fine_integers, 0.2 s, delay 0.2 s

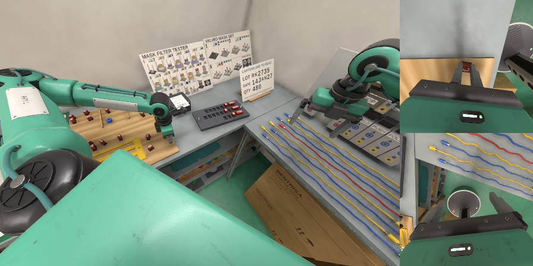R 560 -142 232, 0 0 -100, 0 -100 0, 110. L 389 362 35, -1 0 -100, -65 -76 1, 19. Base. Head 29 51. Camera 121 39 564, 55 31 -78, 49 -87 0
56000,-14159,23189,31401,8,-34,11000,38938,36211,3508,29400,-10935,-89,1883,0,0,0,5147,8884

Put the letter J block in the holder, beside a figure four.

56025,-14154,23177,31410,7,-18,11000,38976,36211,5241,29410,-10954,-73,0,0,1,3,5144,8883
